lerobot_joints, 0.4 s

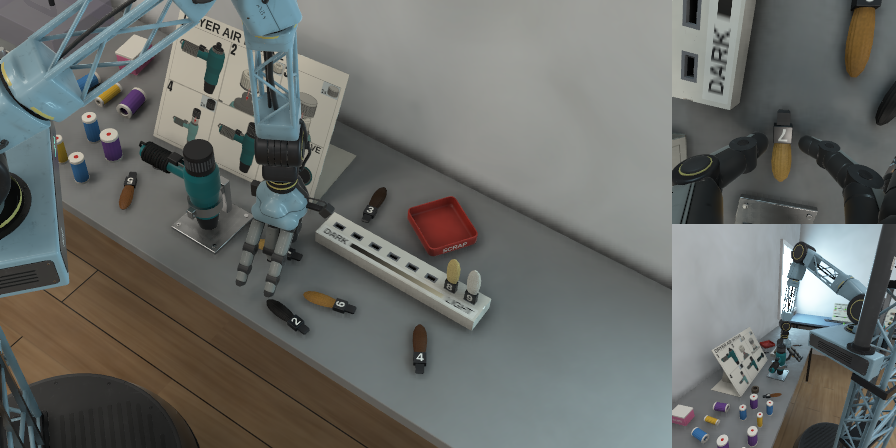R joints -6 55 8 121 -60 9 -160, 552 118 33, -1 -1 -100, -63 -77 2, 34, tips 0 -30 176, 30 125 157, 0 27 178, -30 124 157. Torso joints 654. Base. Camera 342 -1031 1456, 17 63 -76, 97 -25 1
{"j1.pos": -6.4, "j2.pos": 55.1, "j3.pos": 8.3, "j4.pos": 121.3, "j5.pos": -59.6, "j6.pos": 8.7, "j7.pos": -160.2, "grip.pos": 22, "thumb_x.pos": 0.0, "thumb_y.pos": -30.0, "thumb_z.pos": 175.8, "index_x.pos": 30.3, "index_y.pos": 124.9, "index_z.pos": 156.6, "middle_x.pos": 0.0, "middle_y.pos": 27.2, "middle_z.pos": 178.1, "ring_x.pos": -30.3, "ring_y.pos": 124.3, "ring_z.pos": 157.2, "t1.pos": 653.5, "forward.pos": 0.0, "left.pos": 0.0, "turn_left.pos": 0.0}

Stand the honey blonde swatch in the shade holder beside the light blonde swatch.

{"j1.pos": -6.8, "j2.pos": 56.6, "j3.pos": 7.7, "j4.pos": 120.5, "j5.pos": -63.0, "j6.pos": 8.0, "j7.pos": -156.8, "grip.pos": 19, "thumb_x.pos": 0.0, "thumb_y.pos": -27.0, "thumb_z.pos": 175.3, "index_x.pos": 30.3, "index_y.pos": 123.7, "index_z.pos": 158.3, "middle_x.pos": 0.0, "middle_y.pos": 23.2, "middle_z.pos": 177.2, "ring_x.pos": -30.3, "ring_y.pos": 123.7, "ring_z.pos": 157.7, "t1.pos": 654.8, "forward.pos": 0.2, "left.pos": 0.0, "turn_left.pos": 0.0}
